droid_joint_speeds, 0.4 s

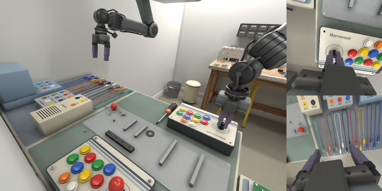R joints -31 -6 8 136 8 -95 -19, 275 -290 223, 17 0 -99, 0 -100 0, 94. L joints 18 72 -71 106 -42 -29 107, 238 395 74, 0 0 -100, 0 -100 0, 12. Torso joints 653. Base. Camera 750 375 400, -71 -51 -48, -60 80 4

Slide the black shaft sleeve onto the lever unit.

[0.00, 0.00, 0.00, 0.00, 0.00, 0.00, 0.00, 0.00, 0.00, 0.00, 0.00, 0.00, 0.00, 0.00, 0.00, 0.77, 0.000, 0.000, 0.000, 0.000]
